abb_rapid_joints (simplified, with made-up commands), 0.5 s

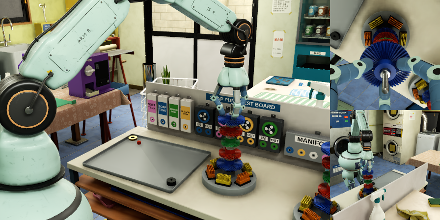R joints 27 36 78 3 60 53, 515 -260 998, -1 0 -100, 15 -99 0, 40, tips 0 -28 146, 24 14 146, -24 14 146. Torso joints 290. Base. Camera -434 -653 1359, 78 53 -33, 56 -83 -2
MoveAbsJ [26.6,35.9,77.8,3.5,60.5,53.5], v10, fine, tool0;
g_MoveTo 40.1;
Set_thumb [0.0,-28.1,146.0];
Set_index [24.3,13.8,145.9];
Set_middle [-24.5,13.7,145.8];
Set_torso [289.9];
Set_base [0.0,0.0,0.0];

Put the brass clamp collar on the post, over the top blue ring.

MoveAbsJ [26.7,34.6,76.5,3.4,63.0,53.5], v50, fine, tool0;
g_MoveTo 44.1;
Set_thumb [0.0,-30.4,147.0];
Set_index [25.9,14.4,146.4];
Set_middle [-26.0,14.7,146.8];
Set_base [-0.1,-0.1,0.0];
